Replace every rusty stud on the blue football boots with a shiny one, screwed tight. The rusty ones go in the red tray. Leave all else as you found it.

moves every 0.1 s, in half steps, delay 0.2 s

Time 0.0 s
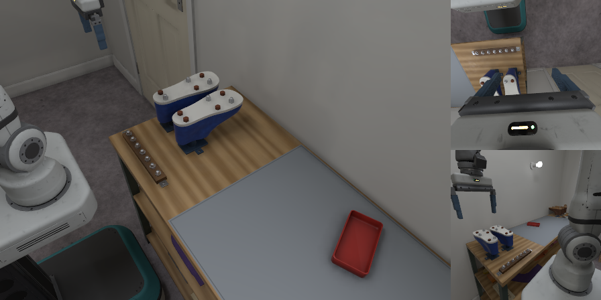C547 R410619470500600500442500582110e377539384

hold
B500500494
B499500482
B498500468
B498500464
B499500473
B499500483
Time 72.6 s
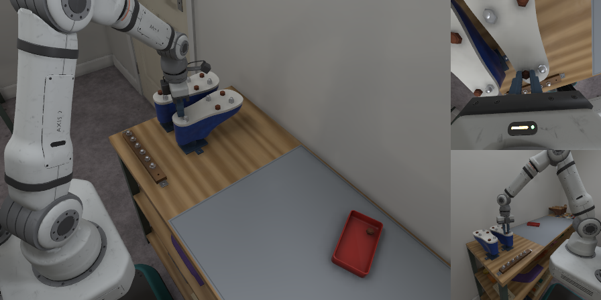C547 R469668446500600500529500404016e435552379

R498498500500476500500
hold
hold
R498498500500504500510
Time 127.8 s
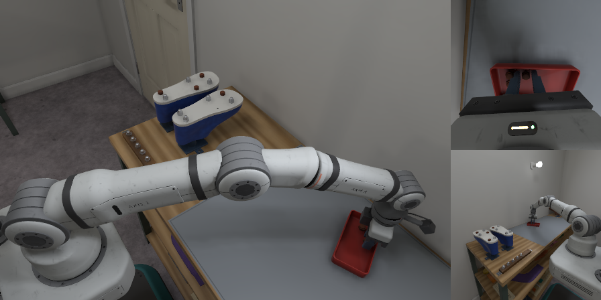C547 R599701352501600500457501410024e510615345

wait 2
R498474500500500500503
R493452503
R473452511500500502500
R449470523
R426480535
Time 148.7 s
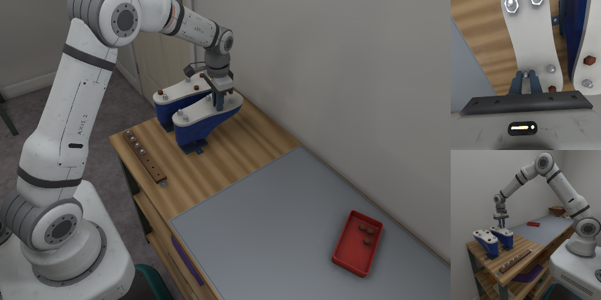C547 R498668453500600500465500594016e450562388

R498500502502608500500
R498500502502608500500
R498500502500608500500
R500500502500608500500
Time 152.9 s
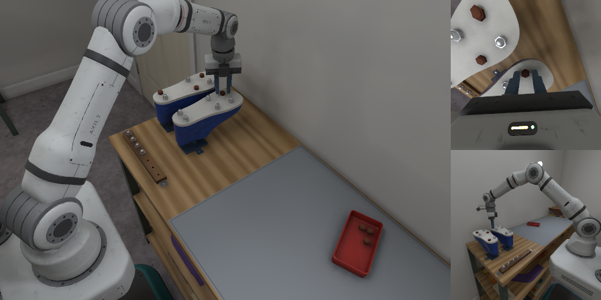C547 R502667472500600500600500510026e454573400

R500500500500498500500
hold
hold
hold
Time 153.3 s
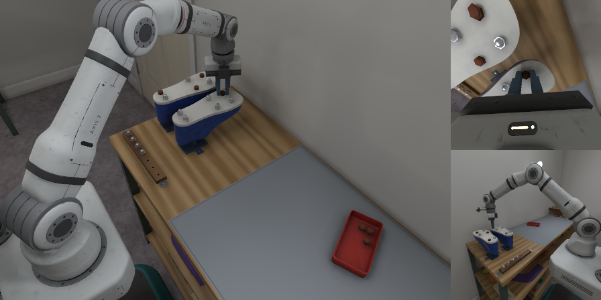C547 R502669472500600500600500510017e454574400

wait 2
R500498498500454500500
R500498498500410500500
R500498498500392500500
R500498498500390502500
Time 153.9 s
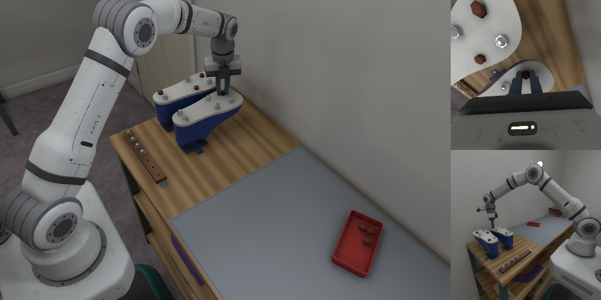C547 R502669472500600500597500523016e454574400

R500498498500392502500
R502498498500392500500
R502498498500392500500
R502498498498392500500
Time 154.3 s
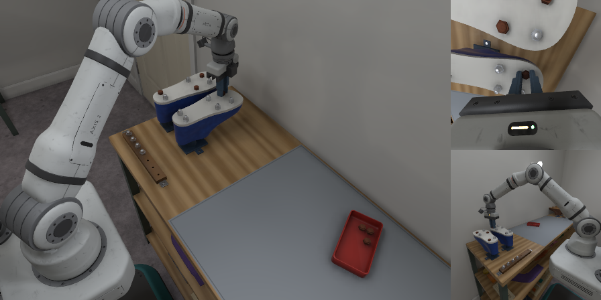C547 R502669472500600500559500581016e454574400

R502498500498392500500
R502498500500390500500
R502498500500390500500
R502498500500392500500
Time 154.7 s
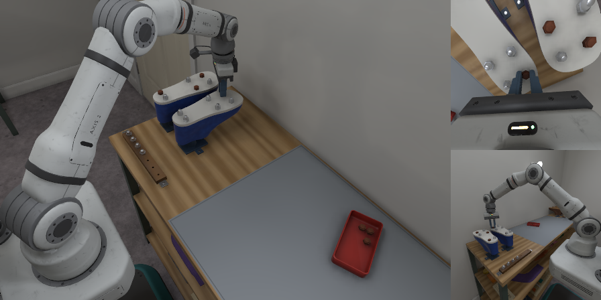C547 R502669472500600500483500599016e454574400

R502498500500392500500
R502498500500392500500
R502498500500392498500
R502498500500390498500
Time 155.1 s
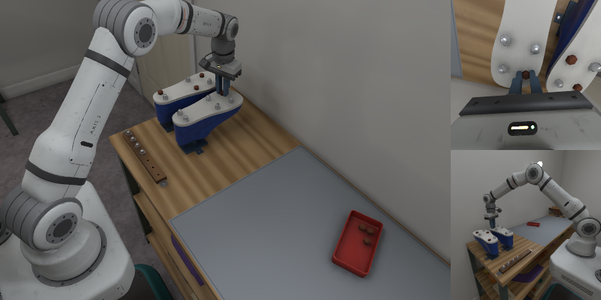C547 R502669472499600500412499547016e454574400

R500498500500390500500
R500498500500392500500
R500496500500392500500
R500496500500392500500
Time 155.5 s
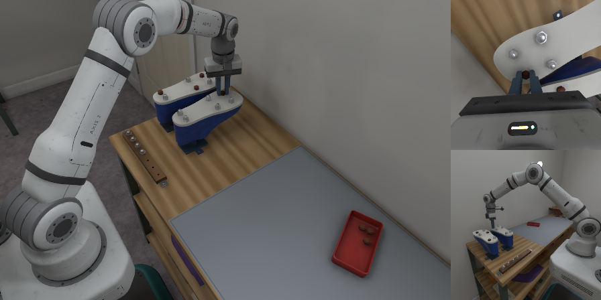C547 R502669472500600500405500468016e454574400

R500496500500392500500
R500496500500400500500
R500496500500436500500
hold
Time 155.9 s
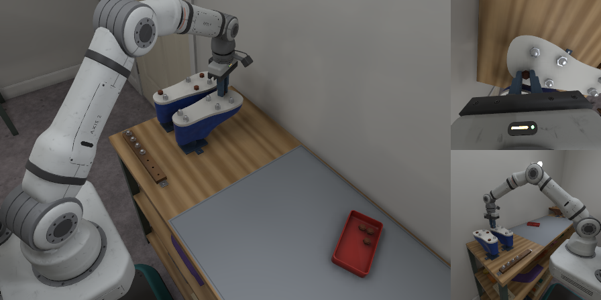C547 R502669472500600500449500414016e454574400

hold
hold
R500496500500502500510
R500496500500504500508
R500496500500510498500
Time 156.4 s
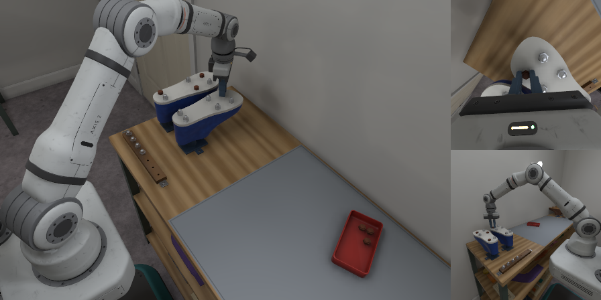C547 R502668472500600500484500401016e454574400

R498500498500520500500
R498502500500540500500
R500502500500562500500
R500500500500582500500
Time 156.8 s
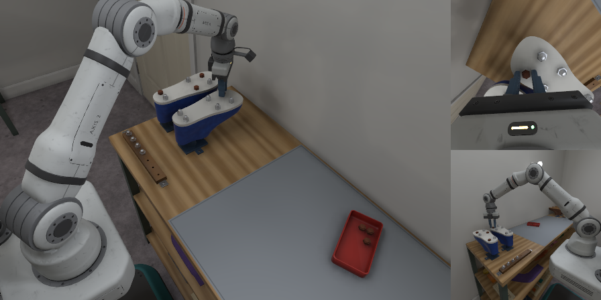C547 R502668472500600500477500403024e454573400

R500500498500598500500
R500500498500604500500
R500500500500604500500
R500500500500604500500
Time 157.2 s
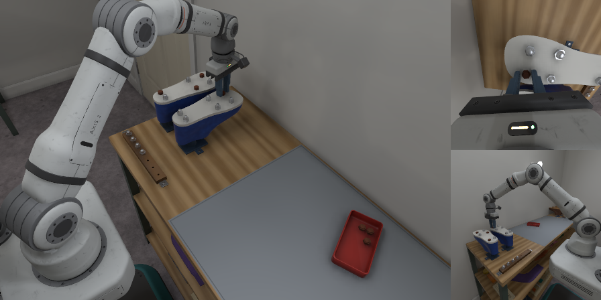C547 R502668472500600500427500432024e454574400

R500500500500606500500
R500500500500606500500
R500500500500604500500
R498500500500604500500
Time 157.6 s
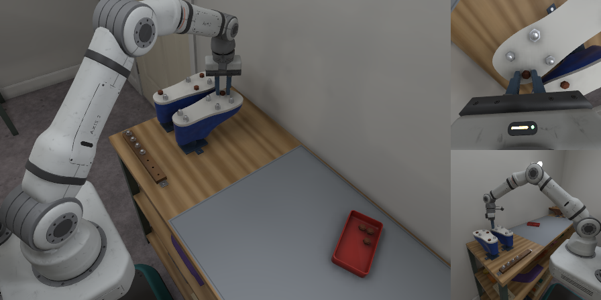C547 R502668472500600500400500504024e454574400

R498500500500606500500
R500500500500606500500
R500500500500606500500
R500498500500604500500
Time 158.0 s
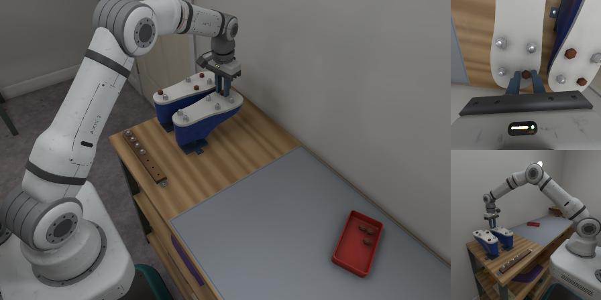C547 R502668472500600500425500566024e454574400

R500498500500604498500
R500500500500606498500
R500500500502606500500
R500500498502604500500
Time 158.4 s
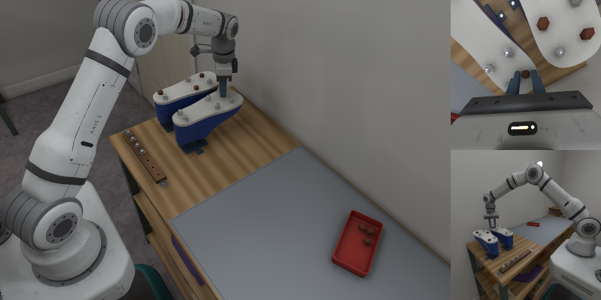C547 R502668472500600500494500600024e454574400

R500498498500602500500
R498498500500590500500
R500500500500574500476
R500500500500546500500
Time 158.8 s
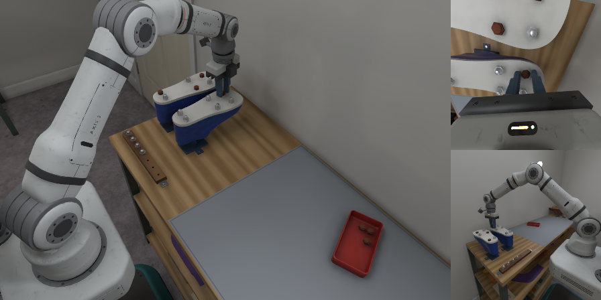C547 R502668472500600500566500575024e454574400

R500500500500520500500
R500500500500496500500
R500500500500474500500
R500498500500438500500
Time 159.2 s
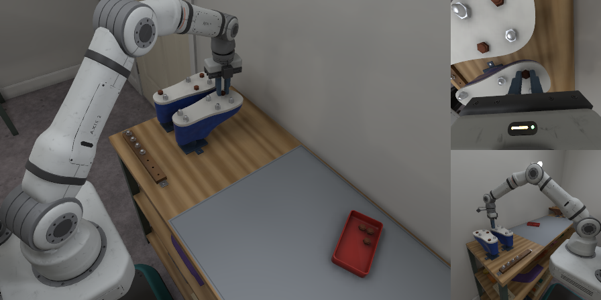C547 R502668472500600500593500538017e454574400

R500498500500406500500
R500498500500394500500
R500498500500392500500
R500498500500390500500
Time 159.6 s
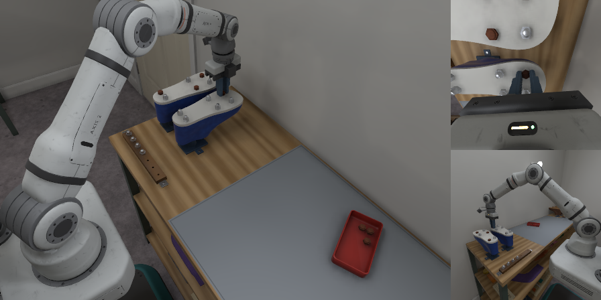C547 R502668472500600500569500572016e454574400

R500498500500390500500
R500498500500392500500
R500498500500392500500
R500498500500390500500
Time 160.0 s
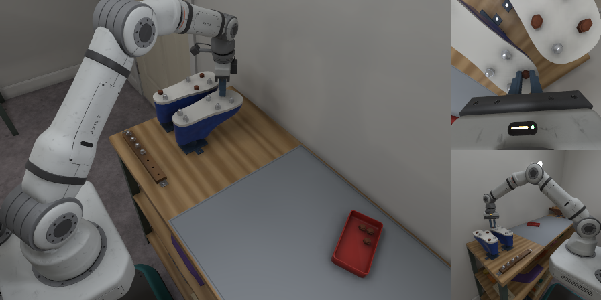C547 R502668472500600500495500600016e454574400

R500498500500390500500
R500498498500390500500
R500498498500392500500
R500498498498392500500
